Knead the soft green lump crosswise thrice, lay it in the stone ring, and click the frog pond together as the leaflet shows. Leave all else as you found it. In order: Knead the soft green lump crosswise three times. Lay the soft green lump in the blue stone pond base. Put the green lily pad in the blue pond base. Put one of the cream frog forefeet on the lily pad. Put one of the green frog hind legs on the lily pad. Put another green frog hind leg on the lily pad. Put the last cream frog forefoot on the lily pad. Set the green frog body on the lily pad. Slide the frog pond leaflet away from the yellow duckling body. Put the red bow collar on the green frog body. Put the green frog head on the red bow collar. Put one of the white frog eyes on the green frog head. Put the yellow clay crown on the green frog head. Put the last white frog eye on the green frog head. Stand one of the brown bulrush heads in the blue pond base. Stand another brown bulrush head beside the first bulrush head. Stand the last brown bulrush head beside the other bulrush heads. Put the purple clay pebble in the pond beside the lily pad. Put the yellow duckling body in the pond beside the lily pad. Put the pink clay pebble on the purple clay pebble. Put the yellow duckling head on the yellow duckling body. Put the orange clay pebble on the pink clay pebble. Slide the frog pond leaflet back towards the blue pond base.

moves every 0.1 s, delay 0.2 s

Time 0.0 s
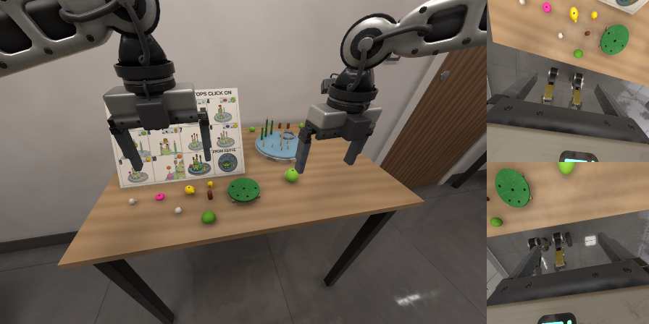C537 R545559325500600500597500524110e600487282 L470549316500600500597500524110e410513281 E486537

hold
B500500497
B500500490
B500500480
B500500470
R501500500 L501500500 B500500461
B500500453
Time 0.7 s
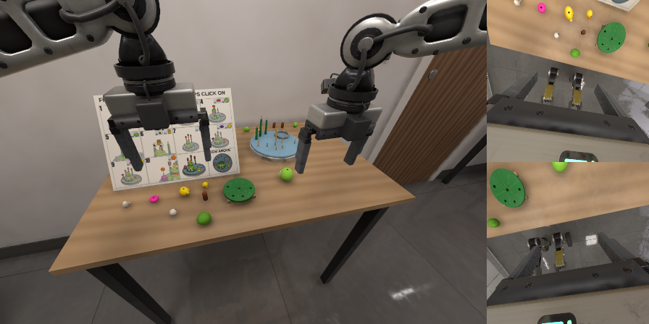C537 R545559325500600500597500524110e601487282 L470549316500600500597500524110e410513281 E486537

B500500445
B500500438
R501500499 B500500432
L501500500 B500500428
B500500424
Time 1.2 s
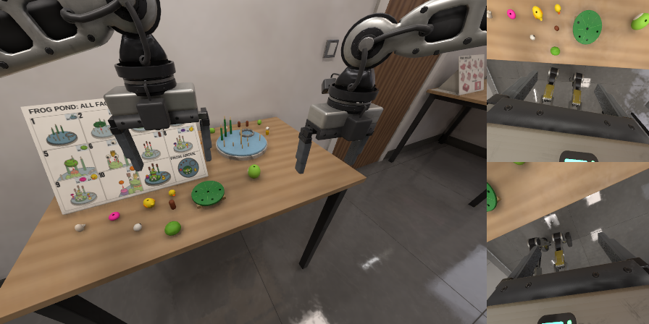C537 R546559325500600500597500524110e601487282 L470549316500600500597500524110e410513281 E486537

B500500422
B500500421
B500500421
B500500422
B500500425
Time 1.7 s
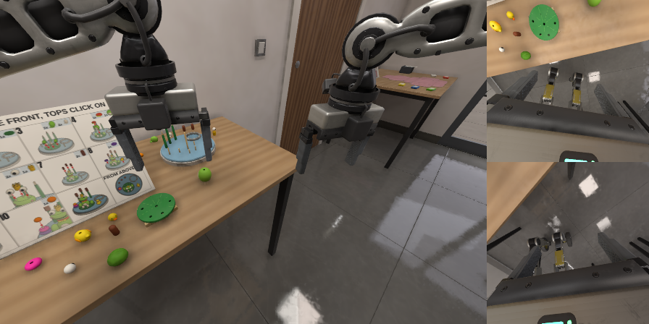C537 R546559325500600500597500524110e601487282 L471549316500600500597500524110e410513281 E486537

B500500429
B500500434
B500500440
B500500447
L499500500 B500500455
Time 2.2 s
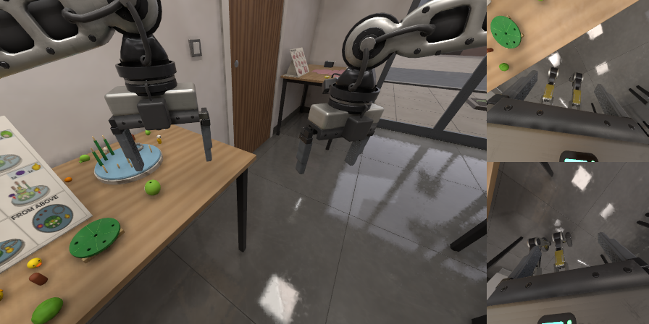C537 R546559325500600500597500524110e601487282 L470549316500600500597500524110e410513281 E486537

R499500500 B500500464
B500500474
R499500501 B500500483
R499500501 L499500500
B506500499
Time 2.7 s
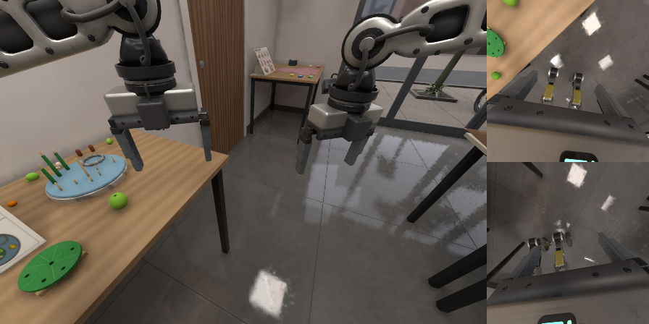C537 R545559325500600500597500524110e601487282 L470549316500600500597500524110e410513281 E486537

B516500500
B529500500
B540500500
B550500500
B557500499
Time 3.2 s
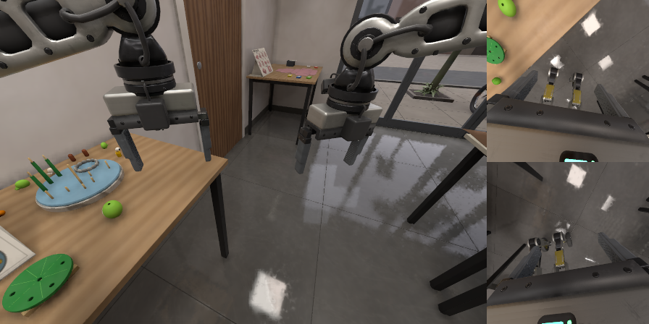C537 R545559326500600500597500524110e600487282 L470549316500600500597500524110e410514282 E486537

B562500499
B563500500
B563500500
B560500500
B555500499
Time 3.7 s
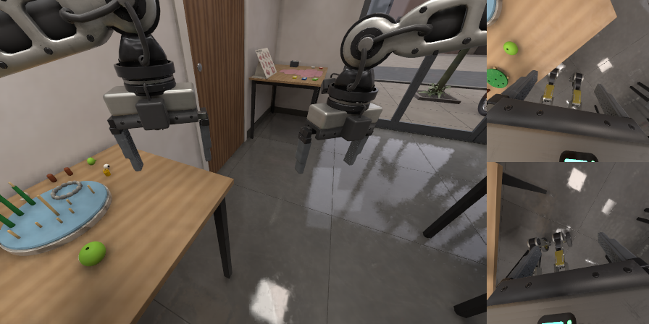C537 R545559325500600500597500524110e601487282 L470549316500600500597500524110e410513281 E486537

B546500500
B537500500
B526500500
B514500500
B503500501
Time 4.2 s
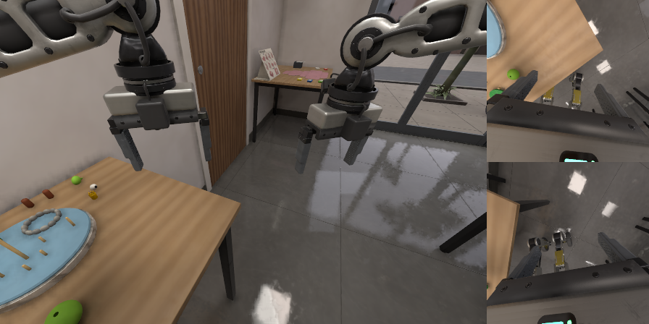C537 R545559325500600500597500524110e601487282 L470549316500600499597500524110e410513281 E486537

B499500505
B499500511
B500500517
B500500523
L499500499 B501500529
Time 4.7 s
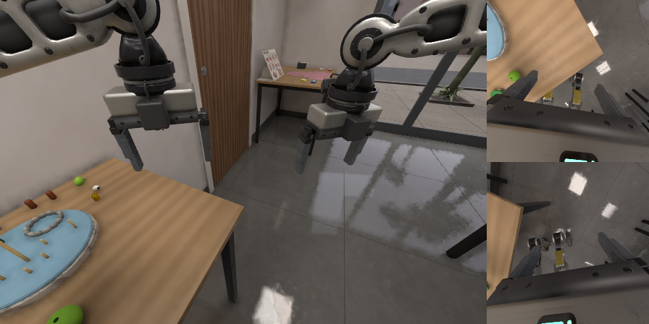C537 R545559325500600500597500524110e600487282 L470549316500600500597500524110e410513281 E486537

R499500500 B501500534
B500500539
B500500544
B500500550
B500500555
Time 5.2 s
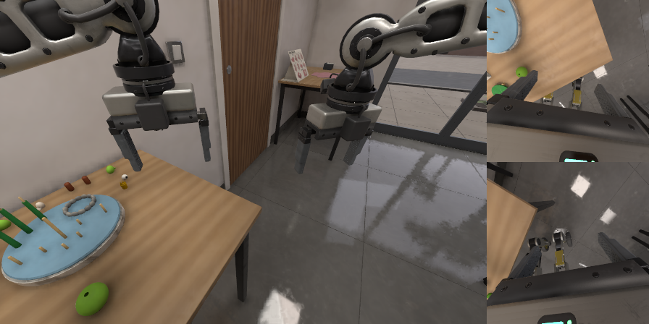C537 R545559326500600500597500524110e600487282 L470549316500600500597500524110e410514281 E486537

B500500559
B500500562
B500500566
R499500500 B500500570
L499500500 B500500573
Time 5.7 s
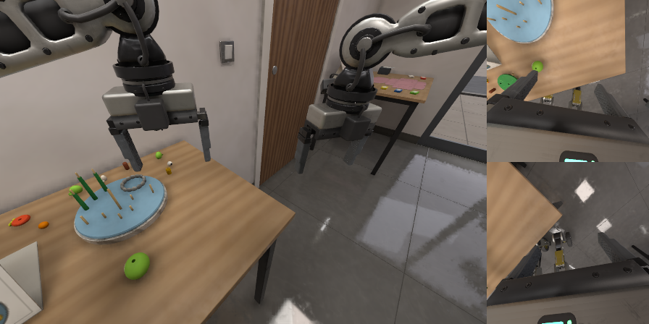C537 R545559326500600500597500524110e600487282 L470549316500600500597500524110e410514281 E486537

B500500576
B500500579
B500500581
B500500582
B500500583
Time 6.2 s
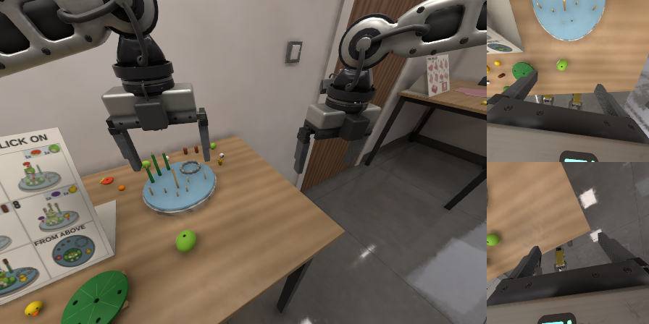C537 R545559326500600500597500524110e600487282 L470549316500600500597500524110e409514281 E486537

B500500584
B500500585
B500500585
B500500584
B500500583
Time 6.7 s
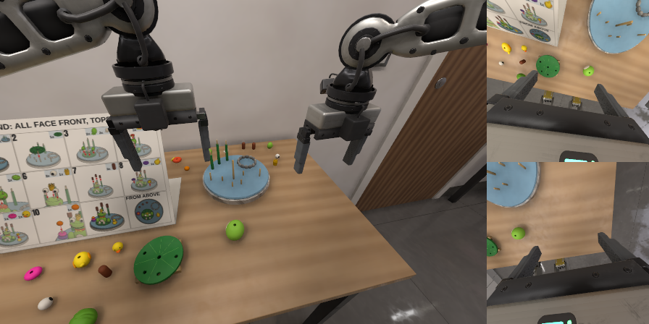C537 R545559326500600500597500524110e600487282 L470549316500600500597500524110e409514281 E486537

B500500583
B500500581
B500500579
B500500576
B500500574
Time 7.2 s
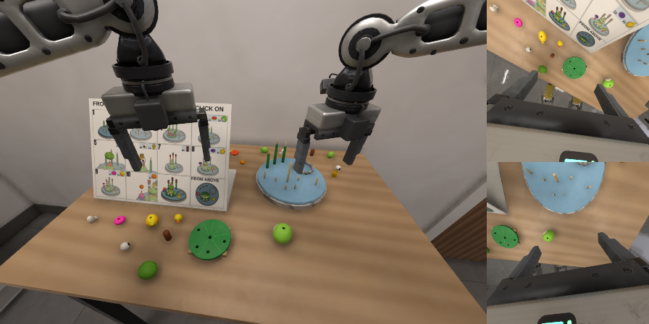C537 R545559326500600500597500524110e600487282 L470549316500600500597500524110e409514281 E486537

B500500571
B500500567
B500500563
B500500559
B500500555
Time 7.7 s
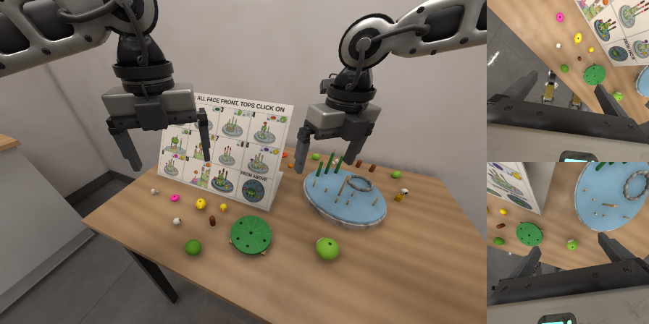C537 R545559326500600500597500524110e600487282 L470549316500600500597500524110e409514281 E486537

B500500551
R501500500 B500500546
L501500500 B500500540
B500500535
B500500529
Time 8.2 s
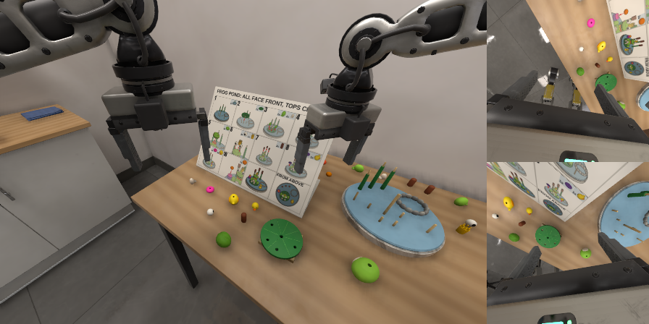C537 R545559326500600500597500524110e600487282 L470549316500600500597500524110e410514281 E486537

B500500524
B500500518
R501500500 L501500500 B500500512
B500500506
hold
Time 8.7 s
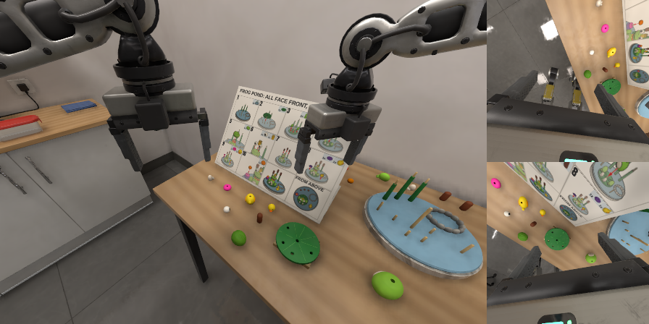C537 R545559326500600500597500524110e600487282 L470549316500600500597500524110e410514281 E486537

hold
R504494498500503500500
R508490494500508500500
R514494490500513500500
R520502486500518500500
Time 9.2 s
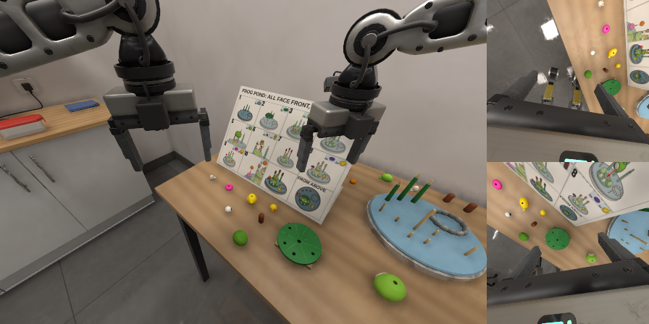C537 R547556324500600500598500518110e602487280 L470549316500600500597500524110e410514281 E486537

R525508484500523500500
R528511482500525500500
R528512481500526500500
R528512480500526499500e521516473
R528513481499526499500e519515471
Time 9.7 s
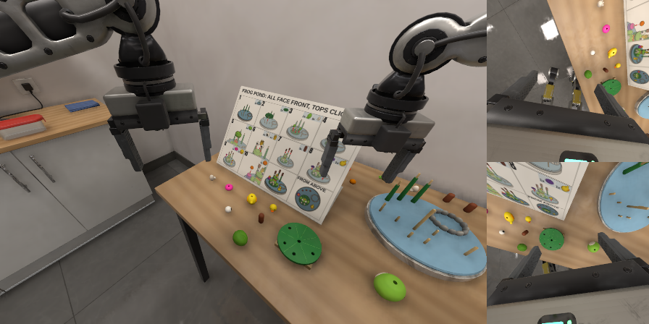C537 R560560315499600501597501476110e614494268 L470549316500600500597500524110e410514281 E486537

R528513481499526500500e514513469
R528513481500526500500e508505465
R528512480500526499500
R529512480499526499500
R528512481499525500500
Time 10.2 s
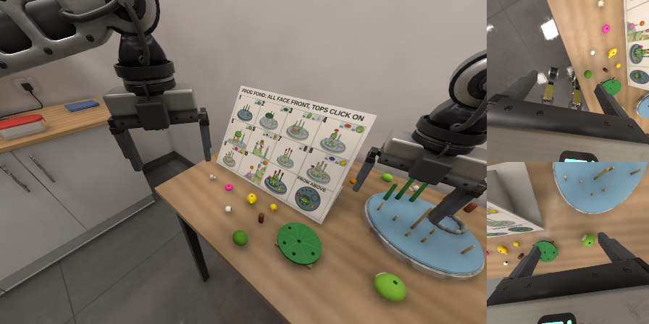C537 R576568305499600501574501432110e620498250 L470549316500600500597500524110e410514281 E486537

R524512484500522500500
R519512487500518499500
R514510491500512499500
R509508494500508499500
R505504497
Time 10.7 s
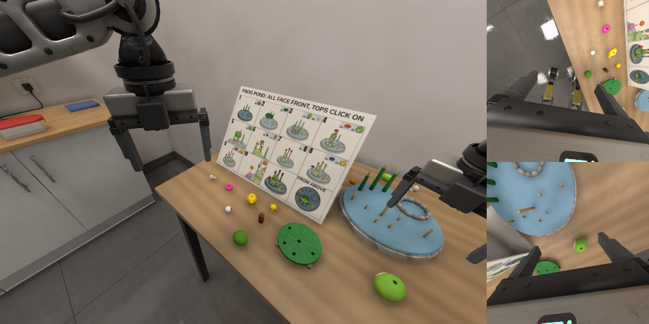C537 R587574297500600500544501410110e617494236 L470549316500600500597500524110e410514281 E486537

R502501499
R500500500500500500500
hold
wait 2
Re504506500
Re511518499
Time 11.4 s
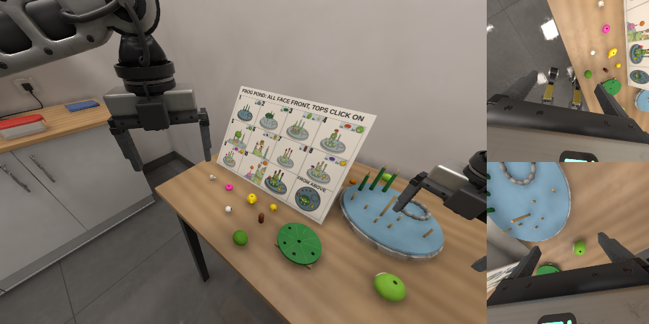C537 R589575296500600500540500409110e616494235 L470549316500600500597500524110e410514281 E486537

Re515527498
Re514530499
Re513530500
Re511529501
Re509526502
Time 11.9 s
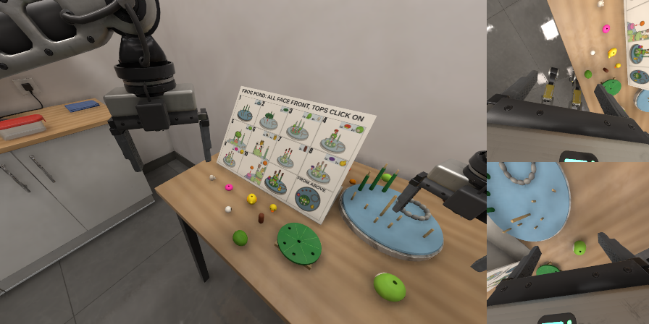C537 R589575296500600500540500409110e623507234 L470549316500600500597500524110e410514281 E486537

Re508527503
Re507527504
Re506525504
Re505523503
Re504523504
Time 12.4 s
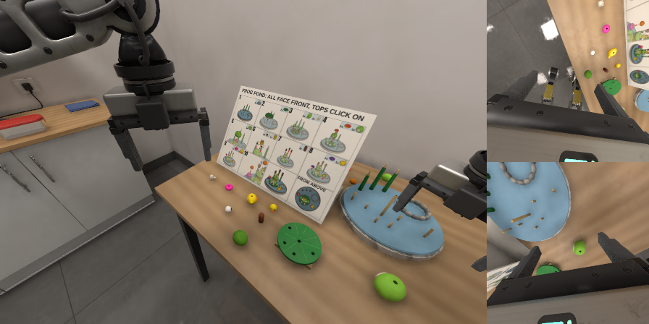C537 R589575296500600500540500409110e628522235 L470549316500600500597500524110e410514281 E486537

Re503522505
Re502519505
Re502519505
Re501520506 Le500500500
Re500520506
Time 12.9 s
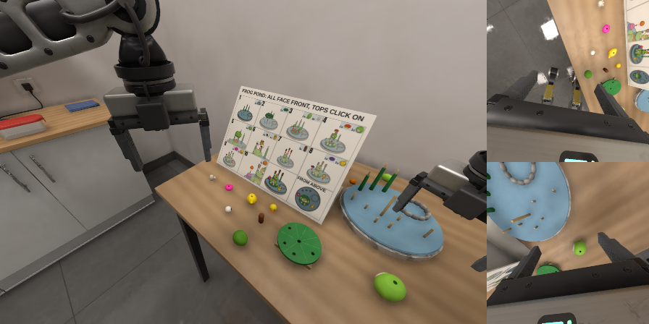C537 R589575296500600500541500409110e629533238 L470549316500600500597500524110e410514281 E486537

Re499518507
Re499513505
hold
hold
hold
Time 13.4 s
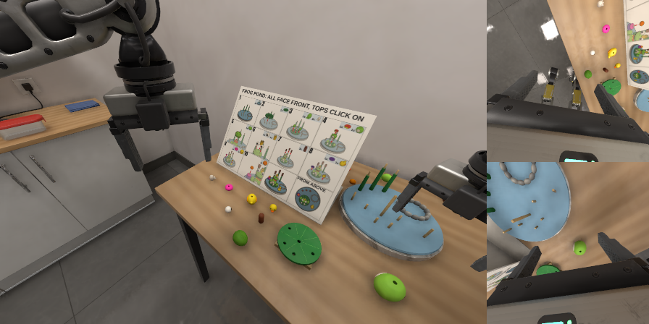C537 R588576296500600500541500409110e629541240 L470550316500600500597500524110e410514281 E486537

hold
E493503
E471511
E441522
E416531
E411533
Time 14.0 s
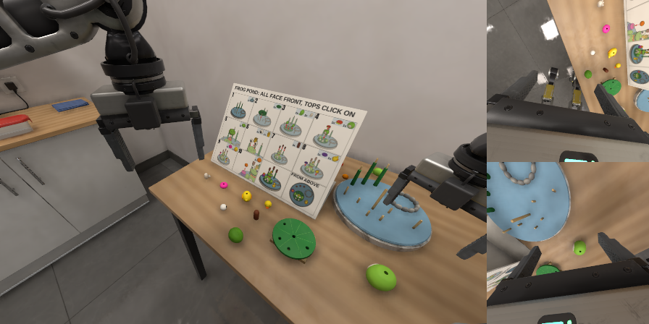C540 R581575305500600500550500413110e627540253 L462549313500600500594500534110e405513272 E480539

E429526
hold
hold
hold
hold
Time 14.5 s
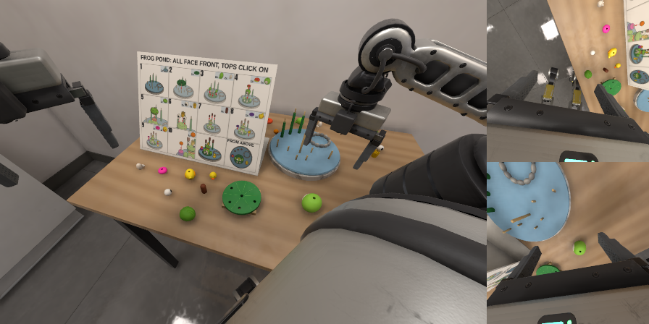C547 R552573328500600500576500435110e613538295 L437547296500600500578500563110e397511239 E461546

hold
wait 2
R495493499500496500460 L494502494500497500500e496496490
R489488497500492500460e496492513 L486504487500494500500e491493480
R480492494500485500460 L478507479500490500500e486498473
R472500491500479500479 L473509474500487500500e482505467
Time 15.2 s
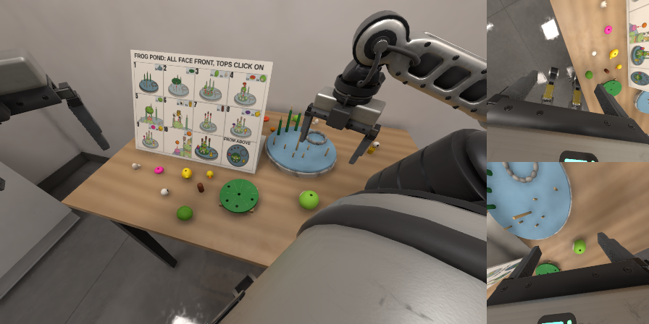C547 R549569328500600500580500440077e611536299 L433547293500600500574500567110e395509234 E460547

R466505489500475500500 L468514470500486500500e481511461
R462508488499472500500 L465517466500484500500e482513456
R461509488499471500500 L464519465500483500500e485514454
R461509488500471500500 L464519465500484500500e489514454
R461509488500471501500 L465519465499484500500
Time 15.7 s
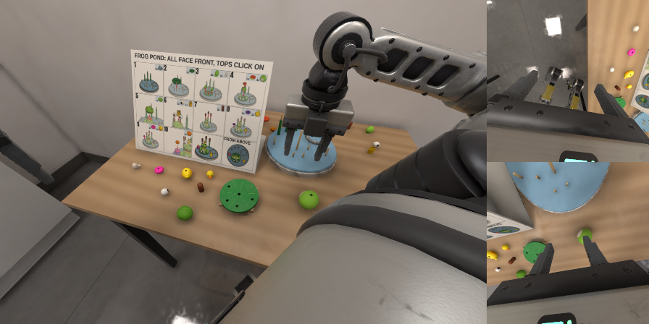C547 R531572323500600500599500484056e601531316 L416555276500600501553500585110e386514212 E460547

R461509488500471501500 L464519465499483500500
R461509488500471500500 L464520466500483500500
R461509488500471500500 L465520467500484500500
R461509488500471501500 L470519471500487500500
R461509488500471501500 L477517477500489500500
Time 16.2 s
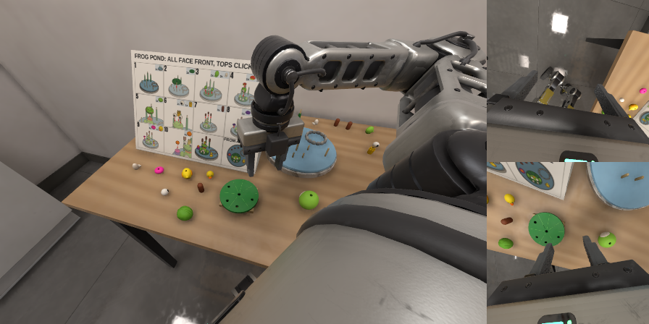C547 R510577316501600500592499539056e578527335 L396566257500600500524500597110e384523187 E460547

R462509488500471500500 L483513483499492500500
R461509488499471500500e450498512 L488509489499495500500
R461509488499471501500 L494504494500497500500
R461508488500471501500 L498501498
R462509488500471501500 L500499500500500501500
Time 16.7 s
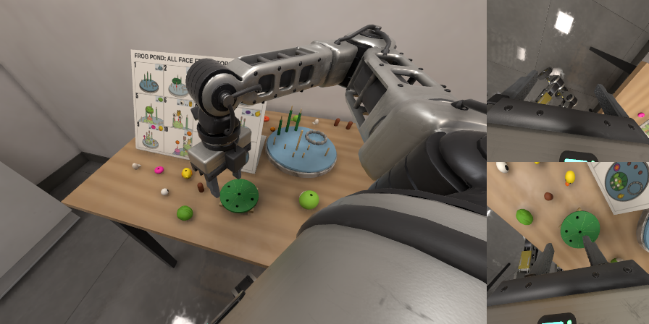C547 R488582309501600500558500582056e551527344 L388572249501600500511500599110e386527177 E460547

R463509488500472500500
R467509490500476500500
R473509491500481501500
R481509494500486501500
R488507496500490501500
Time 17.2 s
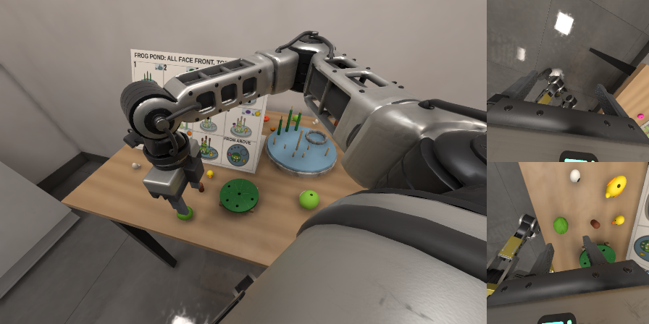C547 R469587303501600500513500599056e529530343 L388572249500600500511500599110e386527177 E460547

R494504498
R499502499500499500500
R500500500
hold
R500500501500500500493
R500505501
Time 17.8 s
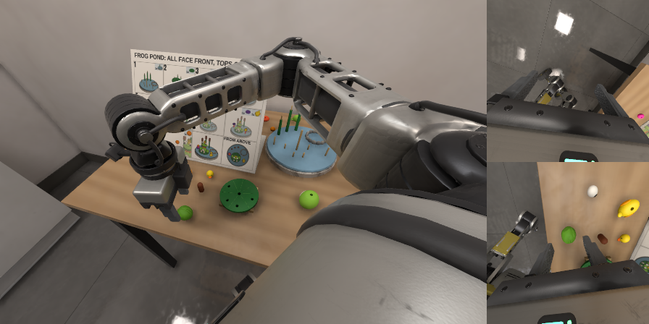C547 R466589302500600500504500600056e526531342 L388572249500600500511500599110e386527177 E460547

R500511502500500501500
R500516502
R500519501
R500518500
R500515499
